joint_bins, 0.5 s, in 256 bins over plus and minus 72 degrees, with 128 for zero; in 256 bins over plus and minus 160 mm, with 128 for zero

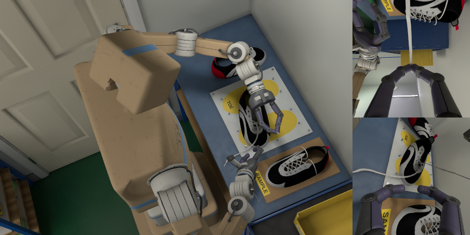R joints -1 34 -37 109 -24 -23 61, 345 -95 91, 49 65 -57, 74 3 67, 24, tips 0 -20 130, 0 20 131. L joints 49 8 -53 64 -52 13 -62, 427 -101 237, 0 -95 -31, 100 0 0, 0, tips 0 6 146, 0 -4 147. Torso joints 619. Base. Camera 51 -580 1660, 5 43 -90, 92 -37 -12

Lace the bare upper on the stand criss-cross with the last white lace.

123 129 113 117 162 173 23 47 128 128 128 128 128 128 128 128 128 128 128 128 128 0 128 128 128 128 128 128 128 128 128 128
